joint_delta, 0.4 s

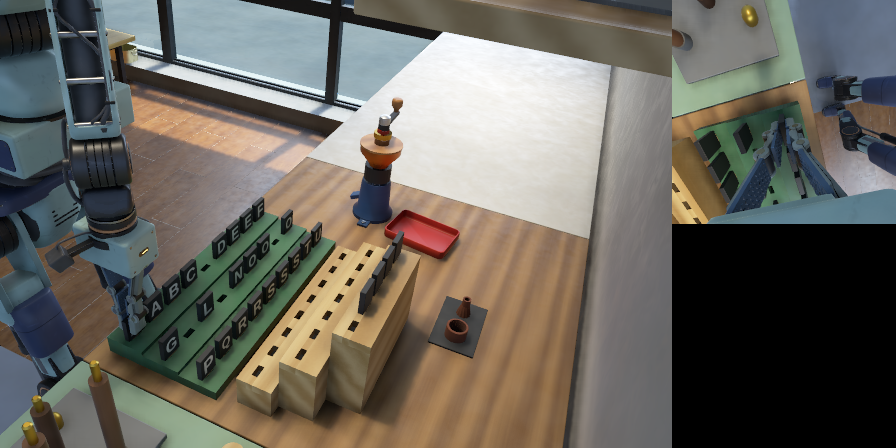R joints 20 40 -8 126 20 16 45, 363 -175 68, 0 0 -100, -100 1 0, 8. Torso joints 428. Base. Camera 868 -623 714, -30 76 -58, 91 42 7

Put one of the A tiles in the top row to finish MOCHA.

R492482491505497514504492 B500500500
